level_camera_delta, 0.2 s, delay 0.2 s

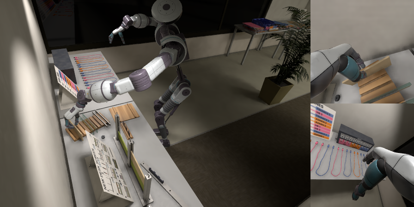R -349 799 2010, 0 100 0, -100 0 -5, 119, tips 21 -14 152, 30 130 154, 6 130 155. L -526 1051 996, 0 100 0, 71 0 70, 13, tips 21 -42 153, 29 -74 155, 5 -75 154. Base. Camera 1150, 5 63 78, 100 -8 0

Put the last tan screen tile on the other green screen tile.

R500500500t500500500i500500500m500500500 L499511500500500500499t500499500i500500500 B500500500
